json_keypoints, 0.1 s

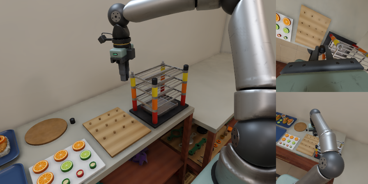R 506 45 218, 0 0 -100, 47 -88 0, 21. Base. Camera 0 391 471, 69 -55 -47, -65 -76 -5
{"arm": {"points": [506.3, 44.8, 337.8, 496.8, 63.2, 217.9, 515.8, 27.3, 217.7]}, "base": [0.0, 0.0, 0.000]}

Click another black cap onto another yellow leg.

{"arm": {"points": [521.8, 12.2, 369.8, 516.8, 21.4, 249.8, 526.6, 4.0, 249.8]}, "base": [0.0, -0.1, 0.000]}
